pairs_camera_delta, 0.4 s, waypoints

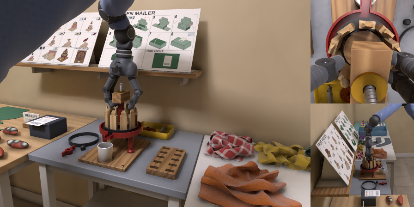R -130 0 812, -7 97 25, -94 -15 30, 54, tips 0 -39 176, 15 38 178, -15 37 178. Base. Camera 395, 3 -97 -24

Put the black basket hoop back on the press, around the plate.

position x=-6 y=-78 z=-9 rotation rx=+0.4 ry=-1.0 rz=-1.1 grip=+1 thumb thumb_x=+0 thumb_y=+0 thumb_z=+1 index index_x=+0 index_y=+0 index_z=+0 middle middle_x=+0 middle_y=+0 middle_z=+0 | base forward=+0 left=+0 turn_left=+0.0
